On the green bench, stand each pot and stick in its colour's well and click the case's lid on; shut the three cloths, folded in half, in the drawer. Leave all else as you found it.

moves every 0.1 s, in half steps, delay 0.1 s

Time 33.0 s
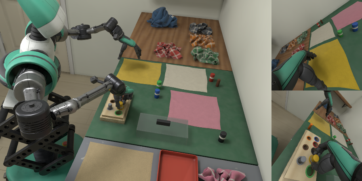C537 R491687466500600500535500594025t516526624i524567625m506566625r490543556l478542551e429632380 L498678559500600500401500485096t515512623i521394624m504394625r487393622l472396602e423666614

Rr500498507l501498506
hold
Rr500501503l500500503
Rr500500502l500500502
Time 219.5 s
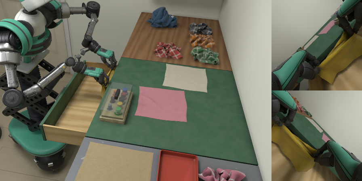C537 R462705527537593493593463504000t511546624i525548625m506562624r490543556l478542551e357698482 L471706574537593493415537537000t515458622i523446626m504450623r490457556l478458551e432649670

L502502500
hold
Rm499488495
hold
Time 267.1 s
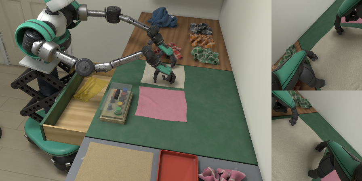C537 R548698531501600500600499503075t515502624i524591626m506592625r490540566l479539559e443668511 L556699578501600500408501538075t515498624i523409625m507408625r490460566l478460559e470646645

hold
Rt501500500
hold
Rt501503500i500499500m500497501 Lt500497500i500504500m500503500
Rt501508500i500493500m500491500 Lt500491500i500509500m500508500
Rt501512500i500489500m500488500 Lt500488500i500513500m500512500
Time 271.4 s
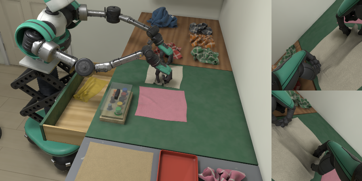C537 R548698531501600500600499503019t515522624i524556625m507557626r490540566l479539559e443668511 L556699578501600500408501538000t517457622i524447625m506448623r490458556l478458551e470646645

Ri500495500 Lt501479490i495514494m499508496
Ri500494500
Ri500493498 Li496515494
Rt501512498i498494497m499496498r500500499
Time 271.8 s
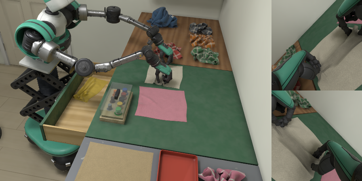C537 R548698531501600500600499503016t515523624i525552626m507557625r490540566l479539559e443668511 L555699578501600500408501538000t516457622i523447625m505449622r490458556l478458551e470646645

Rt502522494i497492496m499490496r500500497l500500498
Rt503532490i497492496m499486494l501500497 Lm501507497
Ri497492496r500500497
Rt503528490i497491495m499493497r500500497l501501497 Li498516493
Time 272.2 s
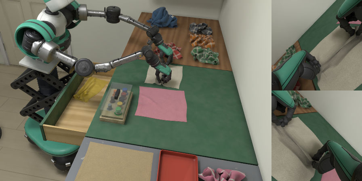C537 R548698531500600500600500503000t515530623i522544623m506547621r490540563l479539557e443668511 L555698578501600500408501538000t515457622i522447626m506449622r490458556l478458551e470646645

Rt503528490m499494498r500500497 Lt503478490
Rm499493498r500500497l500500498
Rt504529489m500493497r500500497l500500498 Lm499508496
Ri496490495m500493496l500500498
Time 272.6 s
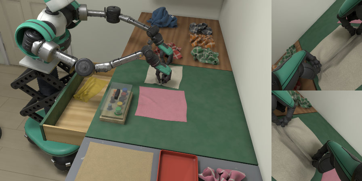C537 R548698531500600500600500503000t514532624i523544623m504545622r491540560l479540554e443668511 L556698578501600500408501538000t517457622i525447626m506449623r490458556l478458551e470646645

Rt504529489r500501498l500501498
hold
Rt504528489m498491496l500501499
Rt504528489r499501499l500501499
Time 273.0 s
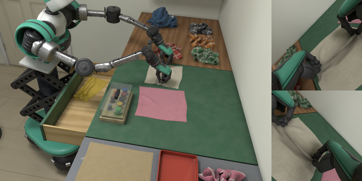C537 R548698531500600500600500503000t515533624i524545624m507547623r491541557l479541552e443668511 L556698578501600500408501538000t517457622i525447626m506449623r490458556l478458551e470646645

hold
Rt504529488m498490494r499501499
Rr500502499
R502502500 L500504498
L500502498
R500498498 L500498498
R500496498 L498494498
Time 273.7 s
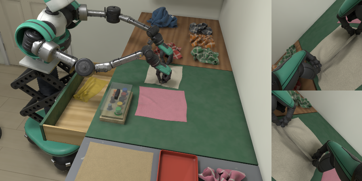C537 R548698531500600500600500503000t514534624i524545624m507546624r490543556l478542551e443668511 L556698578501600500408501538000t517457622i526447626m506449623r490458556l478458551e470646645

R500494498 L498488498
R498490500 L500484500
R496488501 L500484500
R498490500 L498486500
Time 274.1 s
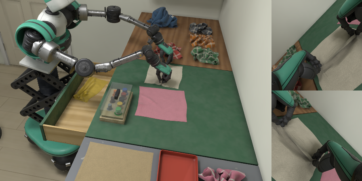C537 R548697531500600500600500503000t514534624i524545624m507547624r490543556l478542551e443668510 L555697578501600500408501538000t517457622i526447626m506449623r490458556l478458551e470645645

R498492500 L498486498
R498492500 L498486500
R498492498 L498488500
R498494498 L500490500
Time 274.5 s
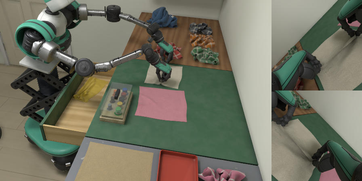C537 R547695531500600500600500503000t514534624i524545624m507547624r490543556l478542551e443667510 L555693578501600500408501538000t517457622i526447626m506449623r490458556l478458551e470643645

R498496500 L500492500
hold
R500498500
hold
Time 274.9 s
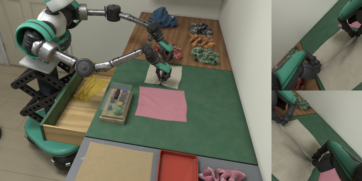C537 R547694531500600500600500503000t514534624i524545624m507547624r490543556l478542551e443667510 L555692578501600500408501538000t517457622i526447626m506449623r490458556l478458551e470643645

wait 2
R498496500 L500496500
R498492500 L500492500
R500484500 L498482500
R500476500 L498476500
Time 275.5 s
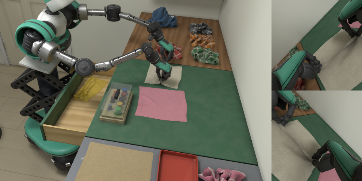C537 R547693531500600500600500503000t514534624i524545624m507547624r490543556l478542551e443667510 L555691578501600500408501538000t517457622i526447626m506449623r490458556l478458551e470643645

R498470500 L498470500
R498468500 L498468498
R498466500 L498466498
R498466500 L500466500
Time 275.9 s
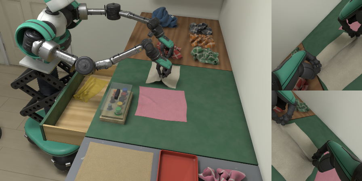C537 R547687531500600500600500503000t514534624i524545624m507547624r490543556l478542551e444665510 L555685578501600500408501538000t517457622i526447626m506449623r490458556l478458551e470641645

R500466500 L500466500
R500466500 L498466500
R498466500 L498464498
R498468500 L498464500e499478496
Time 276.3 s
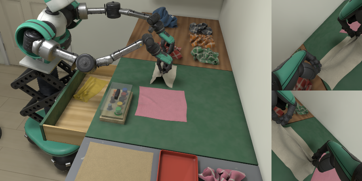C537 R547680531501600500600499503000t514534624i524545624m507547624r490543556l478542551e445661510 L555678578501600500408501538000t517457622i526447626m506449623r490458556l478458551e469638645

R498466500 L498466500
R498466500 L498464500
R494468501 L496466499
R490468500 L492466502500500502500
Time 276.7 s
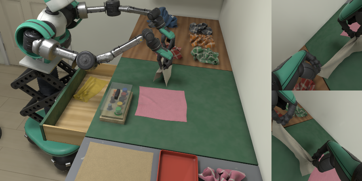C537 R547674531500600500600500503000t514534624i524545624m507547624r490543556l478542551e446658511 L555671578501600500408501538000t517457622i526447626m506449623r490458556l478458551e469634644

R478468503 L484468503
R466470505 L473468506
R453480508 L459474507
R443488511 L445482510
